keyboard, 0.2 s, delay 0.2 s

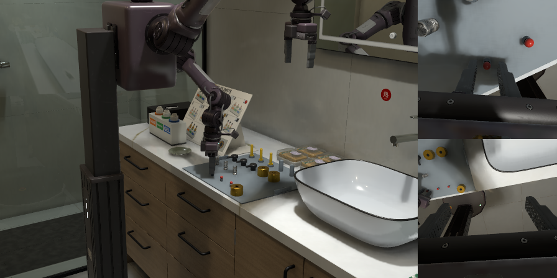R 284 248 1656, 0 100 0, 44 0 -90, 110. L 14 713 1929, -1 100 0, -8 0 -100, 30. Base. Camera 746, 0 29 96, 100 0 0

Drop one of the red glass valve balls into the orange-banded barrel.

L> x20
